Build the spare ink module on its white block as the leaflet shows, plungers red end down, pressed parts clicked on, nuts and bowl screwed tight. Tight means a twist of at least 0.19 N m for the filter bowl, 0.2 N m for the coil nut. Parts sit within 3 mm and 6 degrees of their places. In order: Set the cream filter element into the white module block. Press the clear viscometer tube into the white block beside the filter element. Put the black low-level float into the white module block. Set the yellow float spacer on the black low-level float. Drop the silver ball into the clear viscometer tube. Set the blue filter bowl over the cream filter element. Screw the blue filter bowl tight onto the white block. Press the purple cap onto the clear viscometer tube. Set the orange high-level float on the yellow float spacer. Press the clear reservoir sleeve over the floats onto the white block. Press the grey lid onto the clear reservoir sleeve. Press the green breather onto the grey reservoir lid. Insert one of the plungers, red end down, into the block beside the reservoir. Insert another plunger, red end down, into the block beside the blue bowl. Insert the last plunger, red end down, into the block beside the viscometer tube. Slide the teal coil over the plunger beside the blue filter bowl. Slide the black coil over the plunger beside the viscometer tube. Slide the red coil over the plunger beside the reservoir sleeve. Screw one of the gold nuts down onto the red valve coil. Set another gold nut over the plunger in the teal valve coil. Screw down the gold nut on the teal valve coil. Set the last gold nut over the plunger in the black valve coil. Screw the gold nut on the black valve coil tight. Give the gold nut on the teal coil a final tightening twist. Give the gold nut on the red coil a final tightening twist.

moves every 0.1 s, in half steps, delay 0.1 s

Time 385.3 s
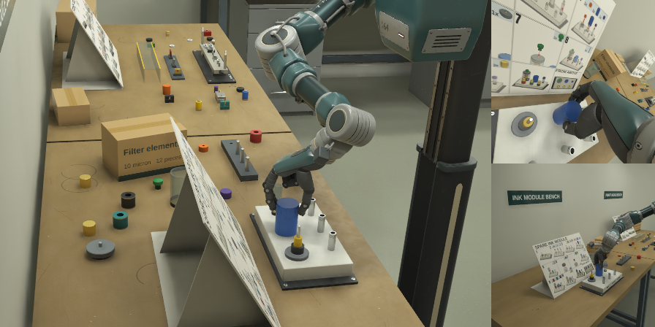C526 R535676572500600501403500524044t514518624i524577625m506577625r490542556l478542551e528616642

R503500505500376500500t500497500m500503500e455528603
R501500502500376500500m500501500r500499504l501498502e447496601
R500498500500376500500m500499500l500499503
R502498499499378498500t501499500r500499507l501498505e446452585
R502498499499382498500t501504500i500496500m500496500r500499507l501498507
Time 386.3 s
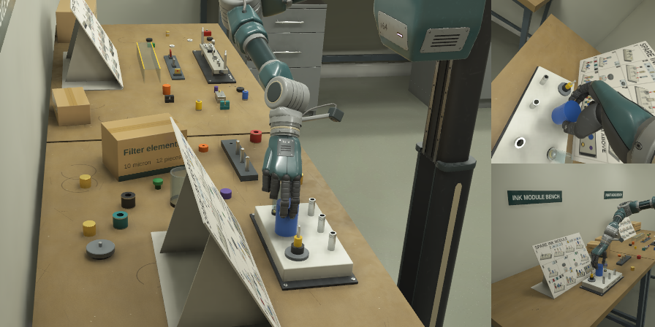C526 R535676573499600501499501400042t515519624i524576626m506576626r490540566l479539560e508598669

R502500499t501515497i499492499m500492498r500500497l500500497
Rt501517496i499492498m500491497
Rt501512498i500494499m500493499r500500497l501500497
Rr500500497
R502500499l501501498
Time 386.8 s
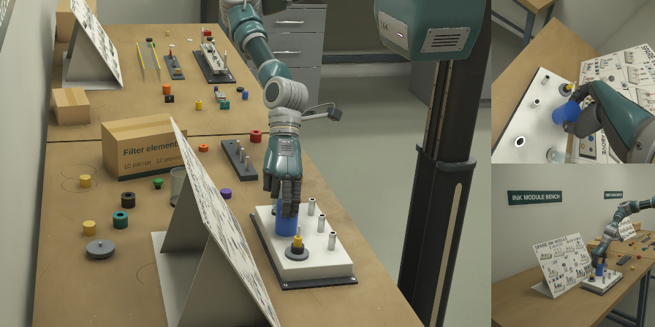C526 R536676573500600501500501400039t516520624i524574625m507575625r490540562l479539556e508597669

Rr500500497l500500498
hold
Rr500501497l500500498
hold
R503502501500520500500
R503502501500560500500t501513498r499501498l500501499
R503502501500594500500
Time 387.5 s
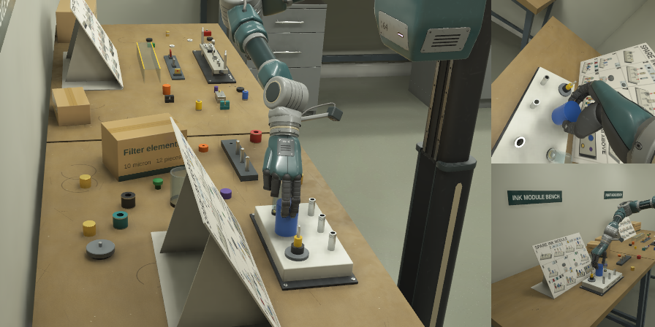C526 R536676573500600501490501400039t515520624i524574625m507575626r490541558l479539552e509602670

R502502499500614500500t501514497i499493499m499492498l500501499
R502502499501622502500t501515496i499492498m499491497r500502499l500501499
R502502499501626502500t501517496i499491498m499490497
R502502499501626502500l500501500e573566416
R503502501501626502500i499492499m500491498e575548411
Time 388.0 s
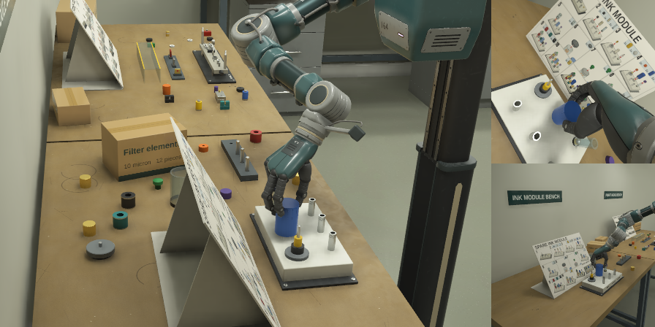C526 R536676573501600500410501456038t516520624i524573625m506574625r490543556l478541551e523622657

R503502501501624502500t501513498i499495499m500494499e563512405
R503502501501624502500t500504500i500498500m500498500e550478403
R503502501501602502500t500499500i500501500m500501500e526448416
R503500501501518502500t500499500m500501500
R503500501502430499500t500498500i500502500m500502500e459480533
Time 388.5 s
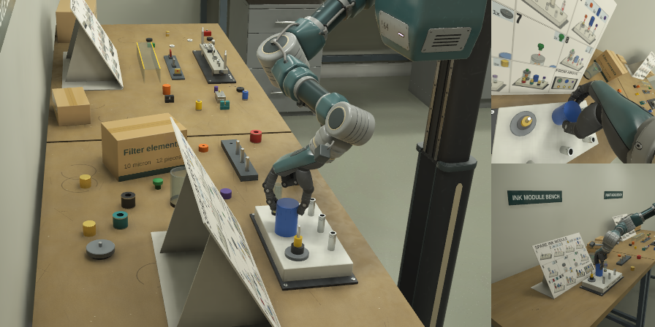C526 R535677573500600500412500547040t515519624i525574625m506575626r490543556l478542551e533619639

R503500505501384497500t500497500i500502500m500502500e453518582
R503498505500376500500t500497500i500503500e453524600
R501498502498376501500e445492597
R502498499500374500500r500498503l500500502e437460590
R502498499500374500500t500499500r500499503l501498505e443450585
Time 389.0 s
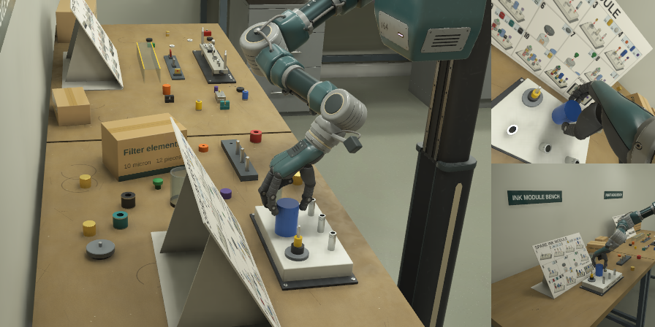C526 R536677573500600501411500454047t515516624i524578625m506578626r490543556l478542551e518615660

R502498499499376498500t500504500i499496500m500496500r500497510l501497508
R502496499499382498500t500505500i499495500m500494500
R502496499499390498500i499495500
R502496499497426499500t499501500i500499500m500499499
R503496496497468499500t500505499i500496499m500496498r500500499
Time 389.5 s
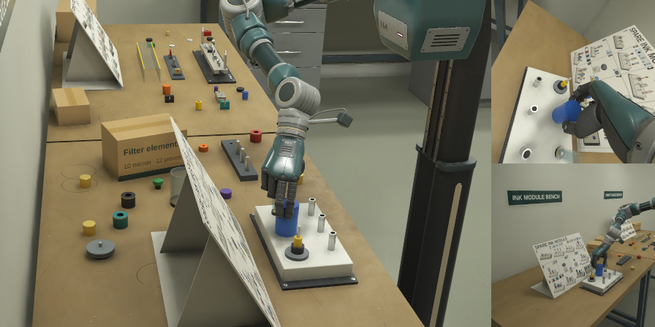C526 R536677573499600502485502401041t516519624i524576626m506575626r490540566l479539559e509600669

Rt500512498i500493499m500494498r500500497l501501498
Rt501517497i499491499m500492498
R502498499499502498500r500500497l501500497
R504498500500534500500r500500497l500500498
R504500500500574500500t501512498i499494499m500494499r500500497l500500498
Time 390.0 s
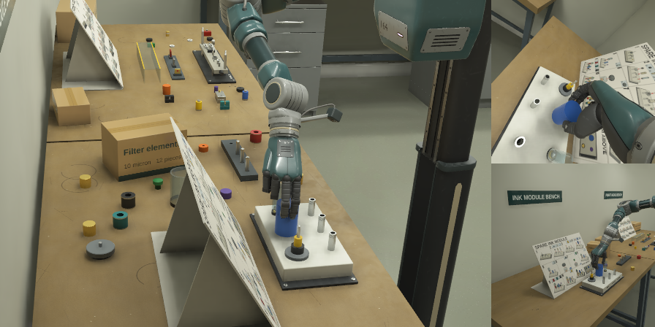C526 R535677573500600501499501400039t515520624i524574626m506574625r490540563l479539557e508596669

R504500498500604500500t502513498i499493499r500500497l500500498
R502500499498618501500t503514497i499492498m500492498r500500497l501501498
R502500499499624503500t503516496i499491498l500501498
R501500497501626502500t502517496m500491497r500501498l500501498e571578424
R501500497501626502500r500501498l500500498
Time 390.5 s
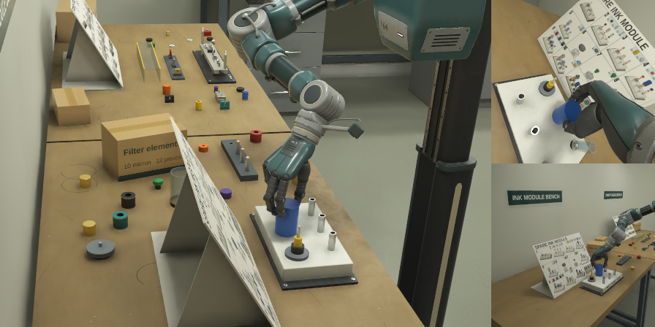C526 R536677573501600500424501435039t515520624i524574625m506574625r490540559l479540554e517615663

R502500499501626502500m500492498l500501498e573536407
R503500501501626502500t501509498i500496499m500496499l500500499e557496402
R503500501501626502500t501500500i500500501m500500501r500499501l500500501e542464403
R502498499501574502500t500499500i500501500m500501500e512446433
R503498501503480501500t500498500i500501500m500501500e475462495
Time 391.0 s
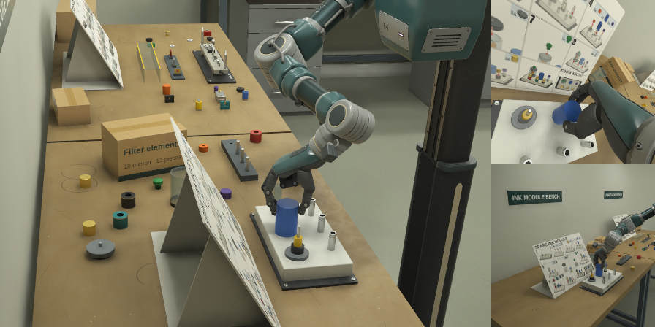C526 R536677573500600500412500547041t515519624i524575626m506575626r490540558l478541552e532618638

R502500504502406499500t500498500i500502499m500501499e453494557
R503498505500378500500t500497500i500502500m500502500e453522591
R502498504500376500500m500503500e460532607
R500498500500376500500t500498500m500502500r500500502l500500501e442484596
R500498500500376500500r500500503l501498503e435448587
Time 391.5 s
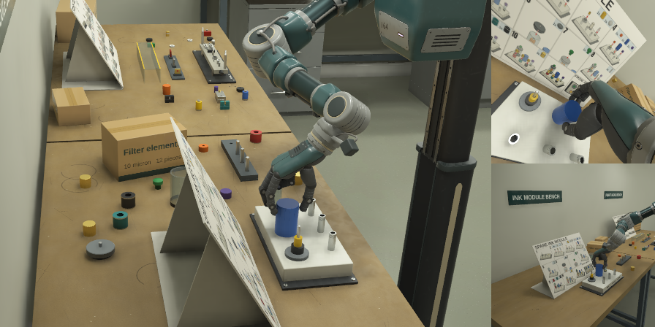C526 R536677573500600501403500476046t515516624i524578625m506578625r490540558l478541553e524620653

R500498500500376500500
R503500501499380498500t501505500i500495500m501495500r500501506l501499506
R503498501499384498500e460418535
R500496500499402498500i500495500m500495500
R501496497499444498500t500501500i500499500m500499500l500500501
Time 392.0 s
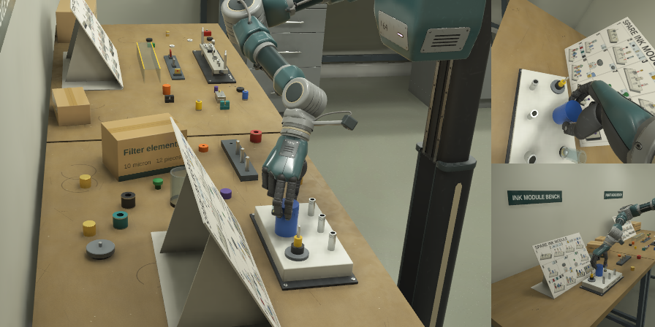C526 R536677573499600501484501401042t515519624i524576626m506576626r491540565l479539559e509599669

R501498497499480498500t500504499i499496499m500497499l500500499
Rt500512498i499493498m500495498r500500497l500500498
Rt501517497i499491499m500492498l501500497
R502500499500514500500i499492499
R504500500500552500500t501517497i499491499m500491498r499500497l501500497
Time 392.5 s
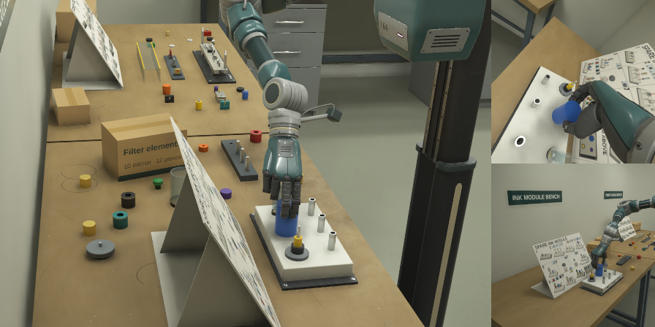C526 R535677573500600501500501400039t515521624i524574625m506575625r491540564l479539558e508596669

R504500498500588500500
R502500499498612501500i499491498r500500497l500500498
R502500499499622503500r500501497l500500498
R501500497499624503500
R501500497501626502500r500501497l500501498e575576424
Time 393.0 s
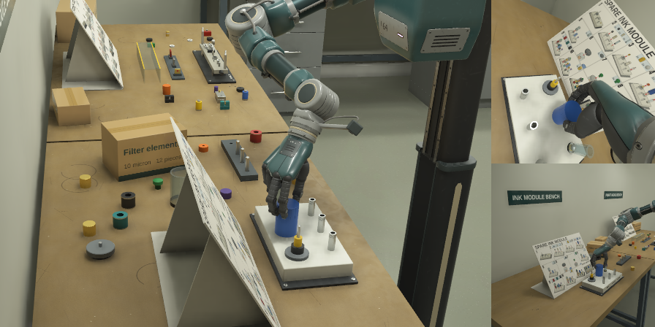C526 R536677573500600500433501426038t515521624i525574625m506575625r490540560l479539554e515614665

R502500499501626502500
R503502501501626502500t502514497i499493499m500494498e568522407
R503502501501624502500t501505499i499497499m500497499r500500501e550480401
R503500501501614502500t500499500i500501500m500501500l500499501e531450409
R503498501501536502500t500499500i500501500e493446456
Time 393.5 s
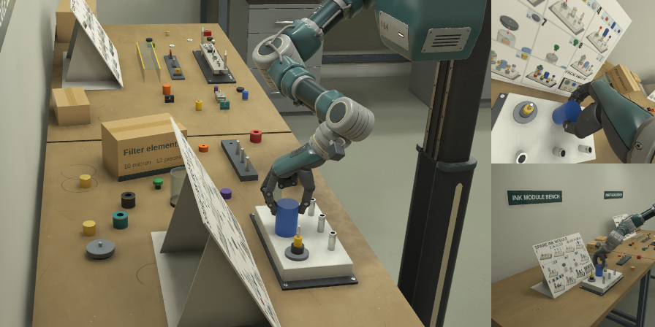C526 R536677573501600500404501527039t514520624i525574625m506575625r490541557l479540552e532623644

R503498501501444502500t500498500i500501500m500501500e460470523
R502500504502390499500t500497500i500502500m500501500e453512574
R503500505501378497500t500496500i500503500m500503500e458532599
R501498502500376500500i500502500e452516607
R500496500498374501500m500501500r500500502l500500501e436464593
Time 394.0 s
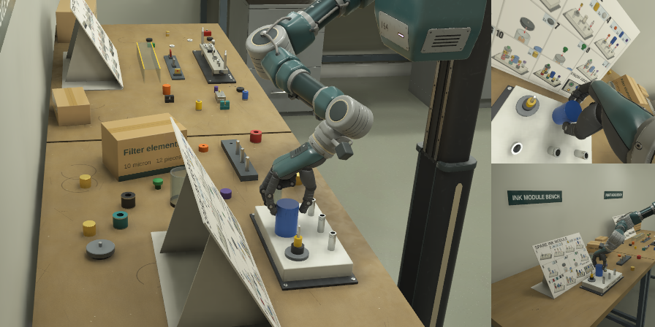C526 R536677573501600501402501479047t514516624i525578625m506578625r490541559l478539553e523620655

R500498500500374500500i499500500r500500503l500500503e436442584
R501498502499376498500t501503500i499498500m501498500r500499507l500500506
R503498501499382498500t501505500i499495500m501495500
R502498499499388498500m500495500
R501498497499418498500t500504500i499500500m500499500
